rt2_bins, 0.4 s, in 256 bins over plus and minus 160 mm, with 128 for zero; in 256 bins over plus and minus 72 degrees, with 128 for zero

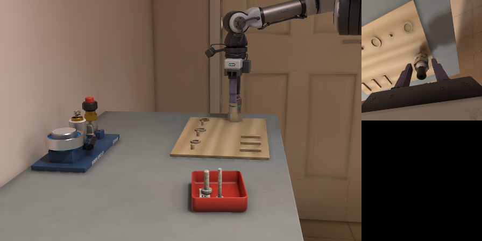R 526 -270 83, 0 0 -100, -14 -99 0, 50. Base. Camera 474 1038 360, 16 -95 -26, -99 -16 -2

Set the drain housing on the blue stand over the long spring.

0 128 128 122 128 128 128 140 128 128 128
